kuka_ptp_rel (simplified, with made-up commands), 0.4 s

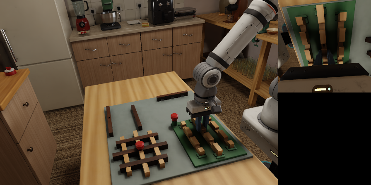R joints -1 9 129 0 42 -89, 432 5 46, -1 0 -100, 100 0 -1, 15. Torso joints 402. Base. Camera 744 516 554, -14 -85 -51, -97 21 -9

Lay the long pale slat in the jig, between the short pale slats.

PTP_REL {A1 -0.16, A2 0.48, A3 0.20, A4 0.01, A5 -0.68, A6 0.15}
GRIP(0.2)
